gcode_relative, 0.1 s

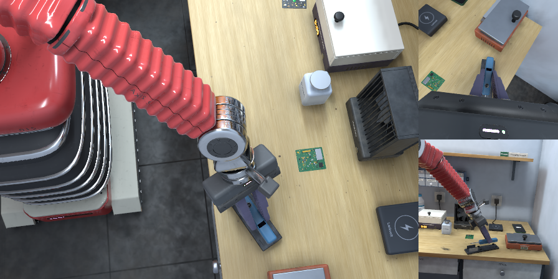R 446 582 857, 44 23 -87, 44 -90 -1, 21. Camera 516 476 1718, -27 3 -96, 12 99 0

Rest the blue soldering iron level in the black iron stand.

G91 G1 X0.0 Y0.0 Z0.0 A0.0 B0.0 C0.0 S0.0
